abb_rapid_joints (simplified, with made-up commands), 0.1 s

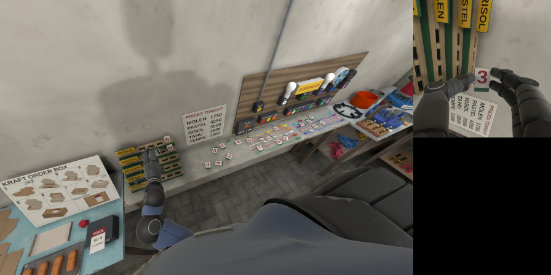R joints -7 -4 -55 126 66 -24 -42, 610 89 276, 97 -3 -24, 24 9 97, 29, tips 0 -25 176, 15 26 178, -15 26 178. Torso joints 852. Base. Head -21 49. Camera 125 -30 885, 62 -23 -75, -36 -93 0
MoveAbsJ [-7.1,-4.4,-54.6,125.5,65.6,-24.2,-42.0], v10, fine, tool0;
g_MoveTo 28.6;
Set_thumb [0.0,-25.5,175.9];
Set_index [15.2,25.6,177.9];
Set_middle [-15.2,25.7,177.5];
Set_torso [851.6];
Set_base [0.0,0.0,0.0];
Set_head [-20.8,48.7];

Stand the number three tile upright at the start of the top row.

MoveAbsJ [-7.6,-4.3,-54.7,125.3,63.6,-22.5,-24.6], v40, fine, tool0;
g_MoveTo 13.9;
Set_thumb [0.0,-11.5,170.9];
Set_index [15.2,14.5,174.6];
Set_middle [-15.2,14.7,174.3];
